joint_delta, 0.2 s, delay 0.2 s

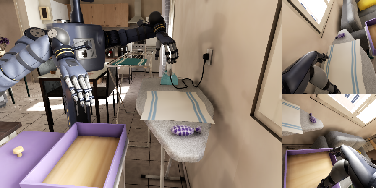R joints 48 45 -34 124 44 -101 47, 512 -218 987, 0 0 -100, 100 0 0, 96, tips 15 -12 123, 21 106 124, 4 106 125, -13 107 122, -28 104 102. L joints 113 60 -97 116 81 -69 45, 521 213 1078, 0 0 -100, -97 26 0, 96, tips 15 12 123, 21 -106 124, 4 -106 125, -13 -107 122, -28 -104 102. Torso joints 664. Base. Camera 1055 -442 1192, -68 65 -33, 69 73 0

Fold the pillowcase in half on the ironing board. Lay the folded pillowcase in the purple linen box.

R500501501509501495505500 L503508502509500498502500 B559498458
